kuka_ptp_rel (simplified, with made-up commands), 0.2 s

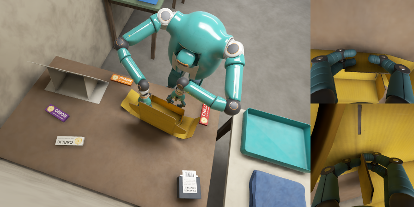R joints 78 45 -79 98 62 -57 -25, 512 -57 7, 28 25 -93, -20 96 20, 0, tips 0 -10 129, 12 6 130, -12 4 131. L joints 74 45 -70 124 65 -92 9, 359 85 54, 10 0 -99, -13 99 -1, 25, tips 0 22 130, 12 -20 131, -12 -21 131. Torso joints 463. Base. Camera 948 247 1146, -42 -22 -88, -56 83 5

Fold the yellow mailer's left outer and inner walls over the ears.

R: GRIP(0.5)
